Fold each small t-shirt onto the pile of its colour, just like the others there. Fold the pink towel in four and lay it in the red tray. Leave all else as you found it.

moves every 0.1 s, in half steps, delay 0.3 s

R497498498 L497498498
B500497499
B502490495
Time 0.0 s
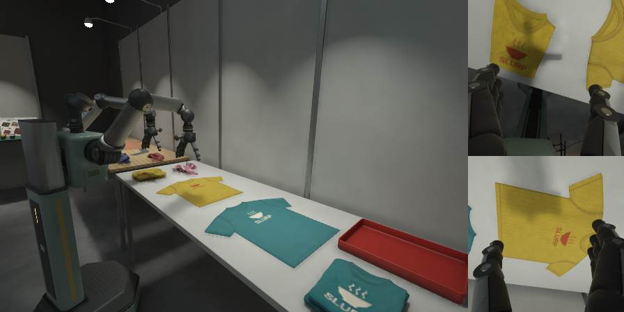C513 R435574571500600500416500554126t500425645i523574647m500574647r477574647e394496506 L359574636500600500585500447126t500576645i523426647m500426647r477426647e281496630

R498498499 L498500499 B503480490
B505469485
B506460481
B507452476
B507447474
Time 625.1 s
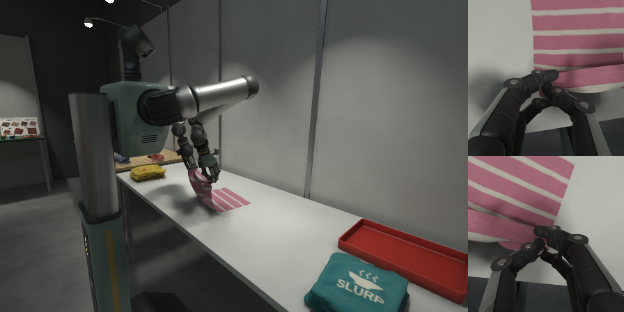C513 R474592519526595518584487447002t500488644i523493641m500508648r477496644e512481488 L442589562526595518545504411000t500502642i523507641m500487649r477508641e399484608

R518502513 L525500520
R518502513 L526502519499500497500
R518504513 L526502519e494500501
R519508514 L524504518500498500500e500500500
R520510513 L526508519499498502500
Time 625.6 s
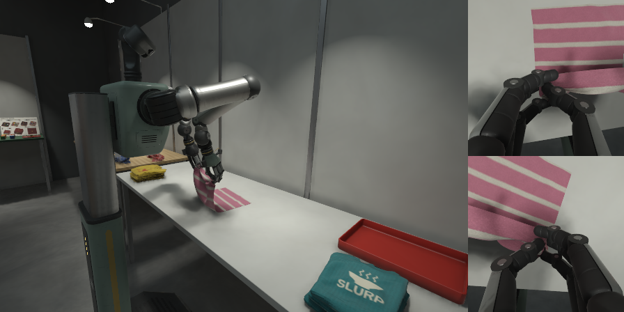C513 R479593524528594517583486446002t500488644i523493641m500508648r477496644e513482486 L450589568528594517544504410000t500502642i523507641m500487649r477508641e396486610

R519512512499500502500 L525512516
R519516512 L525516516499500502500
R521518511499500502500 L524518515499500502500
R521518511 L523518517
R520518513499500502500 L521518515499498502500
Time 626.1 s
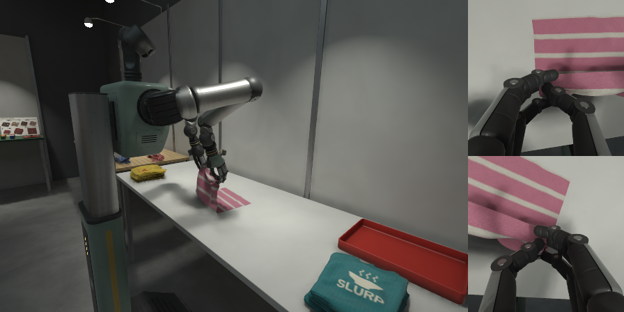C513 R485596528527595517583486446002t500489644i523493641m500508648r477496644e515485484 L457592573527595517545503411000t500502642i523507641m500487649r477508641e397488610

R520518513499500502500e509510489 L522518514
R521518511498500503500e505508492 L524518515499498502500
R521518511498500503500 L522518514498498503500
R520518513498500503500 L520518513
R521518511498500503500 L520518513497500501500
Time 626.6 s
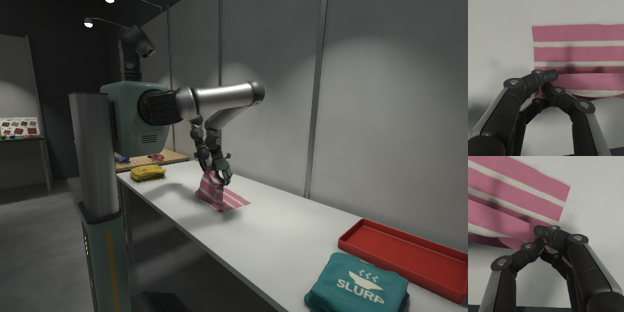C513 R490601531526595516583487446002t500489644i523493641m500508648r477496644e517488482 L463597577525595516546503411000t500502642i523507641m500487649r477508641e399492609

R520522510498500503500 L520520513498500503500
R520522510498500503500 L520520513498498503500
R520522510500500504500 L520522513498498503500
R520520510500500504500 L519522512
R516518508 L514518508499500502500
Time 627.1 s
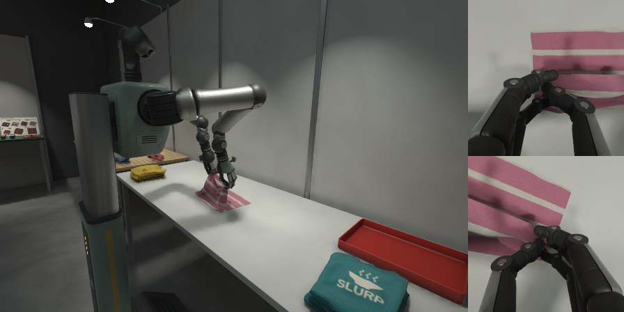C513 R496607535522597513583488446002t500489644i523493641m500508648r477496644e518492481 L470603581522597514546502411000t500502642i523507641m500487649r477508641e403496608

R511512505499500502500 L508512505
R504506500 L503504502
L500500500500500500500
R498498499
hold
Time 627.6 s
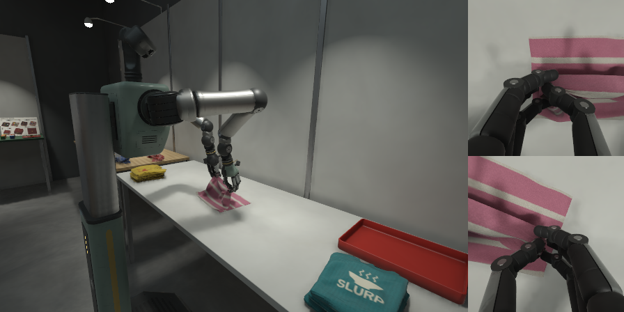C513 R500612537520597512584490446002t500489644i523493641m500508648r477496644e519495480 L474608584520597513547502412000t500502642i523507641m500487649r477508641e405499607

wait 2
R500502500 L499502502
R502508501 L503506502499500502500
R506512501499500502500 L507512504498500503500
R510514504498500503500 L510516506498500503500
R508516505498500503500 L512518507
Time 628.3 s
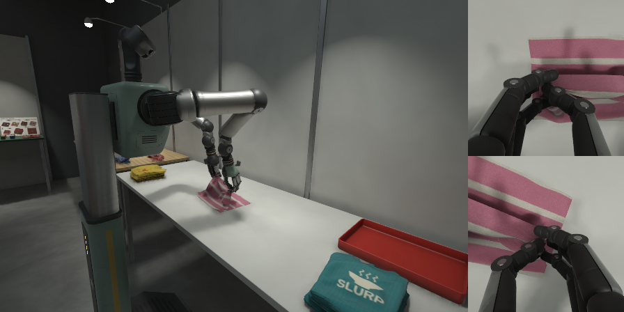C513 R500612538520597512584490446002t500489644i523493641m500508648r477496644e519496480 L474609584519597512547502412000t500502642i523507641m500487649r477508641e406499607

R507518504498500503500 L512520507498500503500
R507518504498498503500 L510520506
R508516505498498503500 L510518506498498503500
R508514505498500503500 L510518506
R510514504e502522501 L510518506499500502500
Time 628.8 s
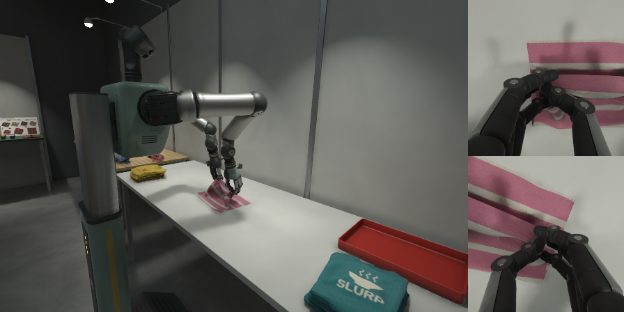C513 R503617539517598511584492446002t500489644i523493641m500508648r477496644e519499481 L477614586516598510546502411000t500502642i523507641m500487649r477508641e409503605

R510516504498500503500e504528498 L510518506498500503500
R510516504497500505500 L510518506498500503500
R508514505 L508520505498500503500
R508512505498500503500 L510520506497500505500
R507514504497500505500 L508520505497500505500
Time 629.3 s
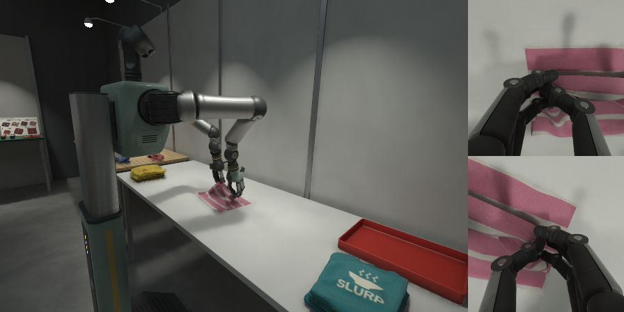C513 R505622541514599508584493447002t500489644i523493641m500508648r477496644e519504481 L480619588513599508547501412000t500502642i523507641m500487649r477508641e413507602

R507514504 L508518505498500503500
R507512504498500503500 L507516504499500502500
R503508502 L503510502499500502500m500521491
R502502501 L501504503
hold
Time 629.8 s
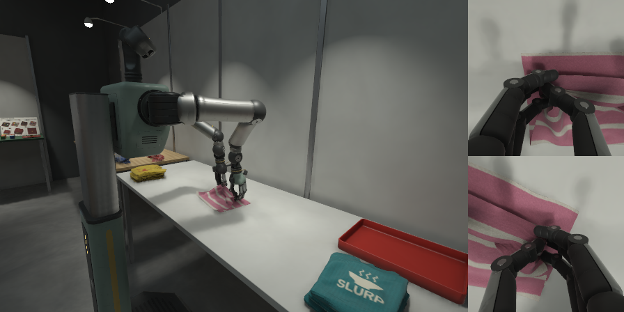C513 R508626542510599506584495447002t500489644i523493641m500508648r477496644e518507482 L483625590509599506547501412000t500502642i523507641m500487649r477508641e417511599

hold
hold
R503498499 L500498500
R506500501 L502498501
R508500505499500502500 L503500502499500502500
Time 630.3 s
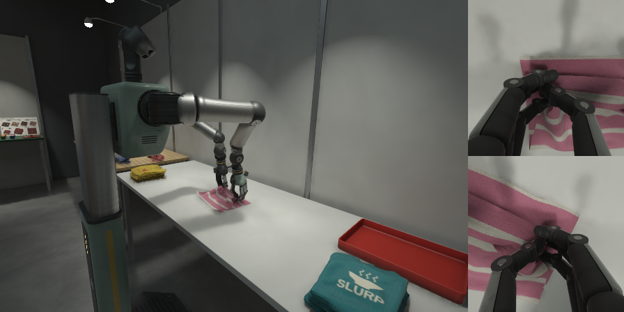C513 R508627543509599506585495447002t500489644i523493641m500508648r477496644e518507483 L484626590509599505547501412000t500502642i523507641m500487649r477508641e417512599

R512500507 L505500503
R515500507499500502500 L507500504
R513500506 L505500503
R510500506 L503498502501500503500
R507500504 L502498501
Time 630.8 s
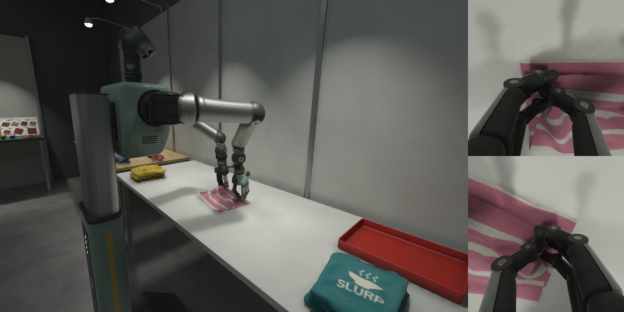C513 R512627545508600505584496447002t500489644i523493641m500508648r477496644e517508483 L486627591508600505547500412000t500502642i523507641m500487649r477508641e419512597

hold
hold
L498498499
R498498499
hold
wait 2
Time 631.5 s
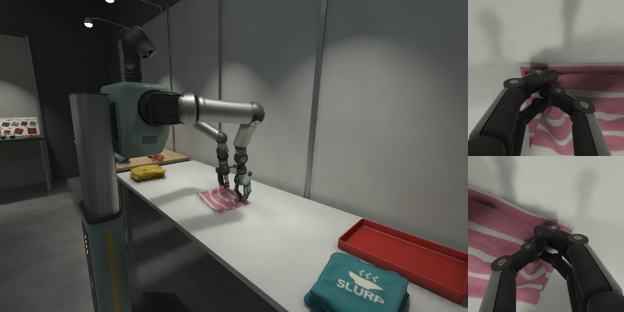C513 R513627546508600505585496447002t500489644i523493641m500508648r477496644e517508484 L486627591507600505547501412000t500502642i523507641m500487649r477508641e420513596

R498498499
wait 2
R500494500499500502500t500516492i500503501m500487494r500497498 L498494499t500489493i500497501m500518492r500497501
R502492501t500501498i500516504m500502498r500513502 L499490502498500499500t500506500i500483505m500503497r500483505
R503488502499500502500t500483501i500530505m500516499r500529503 L499488502t500523503i500470506m500488498r500471506
R502490501499500502500t500476501i500533504m500522499r500531502 L499490502499502502500t500529503i500467504m500481498r500468504
R502492501499500502500t500477502m500520500r500523501 L500492500t500527502m500480499
Rt500487501i500515500m500514500r500514500 L500496500500500500500t500517501i500485500m500488500r500484500
Rm500507500 Lm500495500
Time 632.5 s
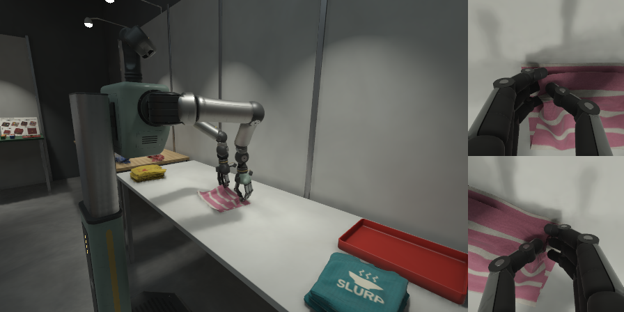C513 R514626546506600504585497447024t500478644i523518646m500520647r477519647e517507484 L487625592507600504546500411022t500518644i523482647m500478647r477483647e420512596

Rt500498500m500503500
R497498498 Lt500501500
hold
hold
hold
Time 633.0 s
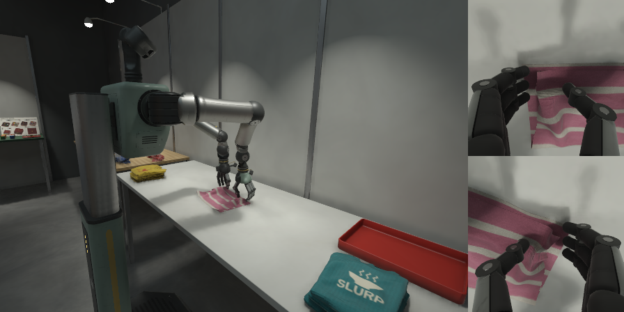C513 R514626546506600503585497447050t500465645i523533647m500533647r477533647e517507484 L487625592507600504546500411050t500534645i523467647m500467647r477467647e420511596

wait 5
R498488499500504500500 L497488498499498502500
R498476499499508502500 L497476498499496502500
R499464497499512502500 L498464499498494503500
R499458494499514502500 L496460500498494503500
R501454491500514504500 L493456503498496503500
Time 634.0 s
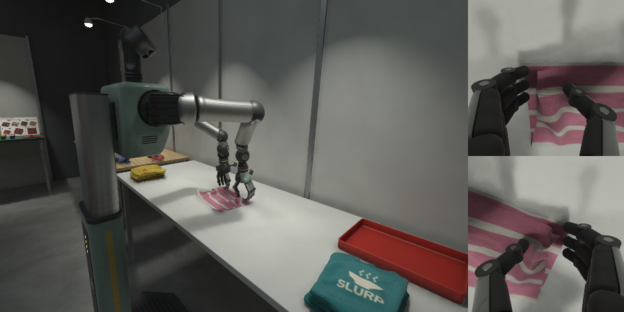C513 R514623546505600503583497444050t500465645i523533647m500533647r477533647e517506484 L487623592506600503547500412050t500534645i523467647m500467647r477467647e420510597

R502454489500512504500 L490456505
R505456484499512502500 L483458508498498503500
R507458478499512502500 L480460513
R508460472498510503500 L475460517499498502500
R510462469498510503500 L471460520499498502500
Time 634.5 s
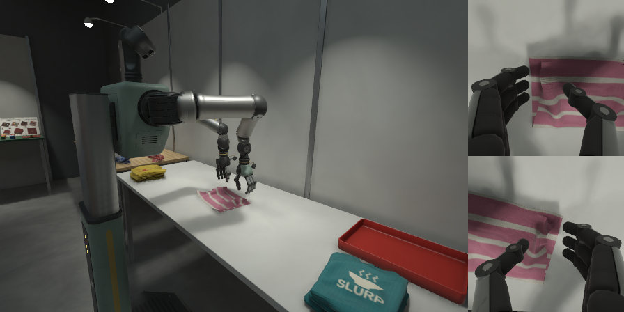C513 R515612544503600502576499435050t500465645i523533647m500533647r477533647e519500479 L485612593503600502551500414050t500534645i523467647m500467647r477467647e418503599

R512462465499512502500 L467462522498498503500e480472513
R513464464499512502500 L466466524498498503500
R511472467499508502500 L470472521
R507482474499506502500 L476482516499498502500
R504488486 L486490510
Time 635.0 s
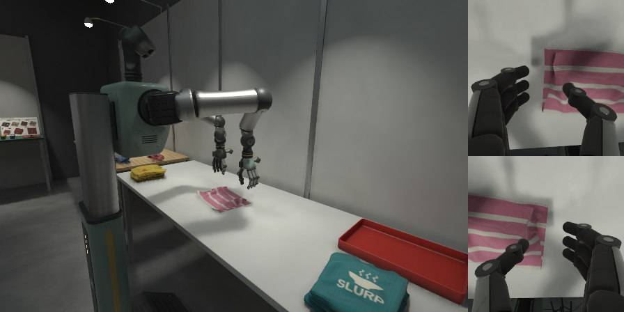C513 R519602536501600501568500427050t500465645i523533647m500533647r477533647e523493469 L478601599501600500552500415050t500534645i523467647m500467647r477467647e410496604

L493496503
hold
hold
Rt500499500i500502500m500502500r500502500 L495498492500494500500t500502500i500499500m500499500r500498500
R498498499t500498500 L493498489500484500500i500498500m500498500
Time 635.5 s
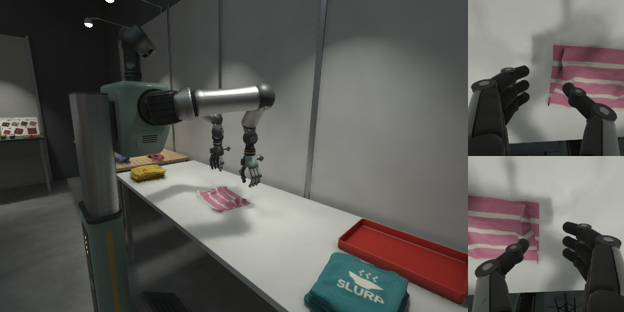C513 R520599532500600501566500425050t500465645i523533647m500533647r477533647e524492466 L474599601500600500553500415050t500534645i523467647m500467647r477467647e407494605

R497500501 L490500482500474500500
R498500503 L489500476500470500500
R497502505498502499500 L486502473500466500500
R497500505 L487502475500464500500
R495500504 L487502475500466500500
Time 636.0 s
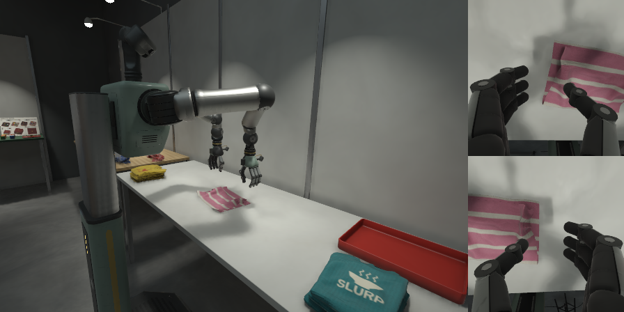C513 R520600533500600500566500425053t500464645i523534646m500534647r477535647e524492466 L473599597500600500569500427053t500536645i523466647m500465647r477466647e406495606

R497500505 L488500474500466500500
R496502507500502500500 L488500474500466500500
R496502507 L490502475500466500500
R493502507 L490504475500466500500
R495502508 L490504475500464500500
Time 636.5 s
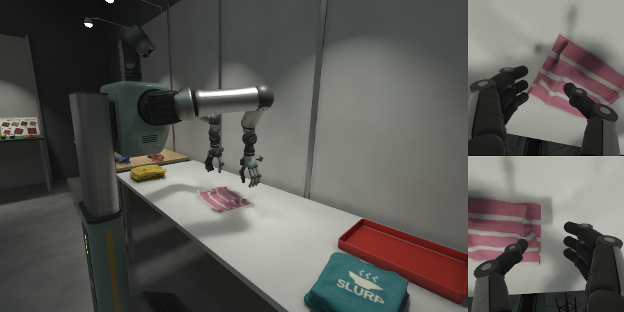C513 R520600535500600500565500424053t500464645i523534646m500534647r477535647e523493469 L470600591500600500589500454053t500536645i523466647m500465647r477466647e404498608

R495502508 L492502476500464500500
R495502508500502500500 L490502478500466500500e510496495
R494502510e496512514 L492502476500466500500e511486493
R492504509 L492502476500466500500e509496494
R493504507 L492504476499466502500e508510495
